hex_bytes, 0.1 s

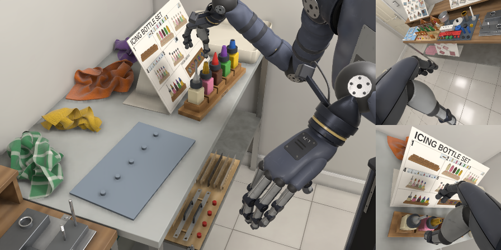R 29 748 1361, 1 100 1, -63 0 78, 70, tips 15 4 124, 24 89 125, 6 89 125, -10 40 66, -21 39 60. L 144 561 523, 0 100 0, 90 0 44, 96, tips 15 12 123, 21 -106 124, 4 -106 125, -13 -107 122, -28 -104 102. Camera 997, 0 62 79, 100 0 0

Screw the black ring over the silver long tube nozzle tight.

7FE7FF7B07FE7FF780461800800800800800800800800800800800800800800800800800800800800800000800800800800800800800800800800800800800800800
